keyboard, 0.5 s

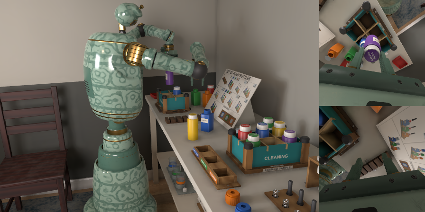R 221 335 1672, 0 100 1, 98 0 -22, 52. L 56 254 1828, 0 100 1, -75 0 66, 41. Base. Camera 1325, -1 27 96, 100 4 0

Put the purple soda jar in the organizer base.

L> a7 f43 s60 q11 x6
